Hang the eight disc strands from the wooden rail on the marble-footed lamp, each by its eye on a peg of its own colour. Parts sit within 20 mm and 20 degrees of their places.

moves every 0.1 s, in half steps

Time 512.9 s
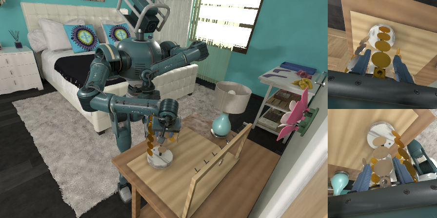C531 R506629400500590544400500499050e434586394 L491631437520596481570500572050e545551476

R500494490 L494494505
R502490483 L489490511
R502486476 L483486518
R501482469 L477482523
R502478463 L475480527
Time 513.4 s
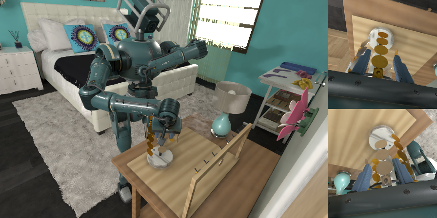C531 R507626393500590544400500499050e436584394 L487627441520596481570500572050e543549476

R503482462500504500500 L493482533
R506486465497510500500 L514484537
R509490465497520500500 L536486543
R512494466498530501500e499488498 L550488545e549478538
R513500467498542501500 L560492545499500498500
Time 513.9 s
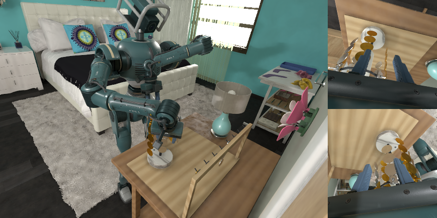C531 R509623384507590543402500518050e438581394 L494623452520596480570500572050e550544482

R514502466497550500500 L567496541
R516504468497556500500 L577500531
R518506471497558502500 L584502521499500498500
R519510473497558502500 L589504504
R519512473498560501500e480502497 L592506492500500497500
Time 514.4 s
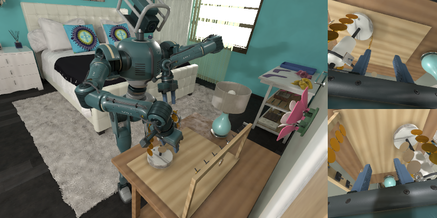C531 R513624375527591531425500566050e433582393 L517623458520596479570501571050e568544498

R519512473498560501500e485496497 L592508475500500497500
R520512474497560502500 L594508458498500497500
R523514477500560503500 L592510446e524516532
R522518476500562503500 L590512436e515516516
R523518477500560503500 L584514425498500497500e507520499
